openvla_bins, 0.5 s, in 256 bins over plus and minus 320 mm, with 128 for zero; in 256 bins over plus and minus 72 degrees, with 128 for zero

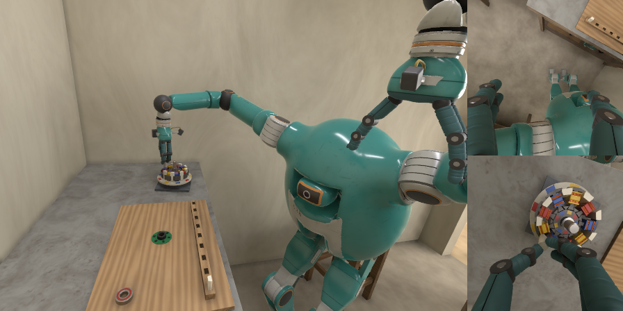R -299 15 993, -8 94 34, 53 33 -78, 6, tips 0 -11 146, 12 8 147, -12 16 147. L 270 0 375, -8 94 34, -60 -32 73, 126, tips 0 75 145, 12 -74 147, -12 -74 147. Base. Camera 1286, 8 -94 -34

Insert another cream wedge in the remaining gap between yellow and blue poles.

128 135 130 129 124 126 0 128 128 128 128 128 128 128 128 128 128 128 128 128 128 128 255 128 128 128 128 128 128 128 128 128 128 128 128
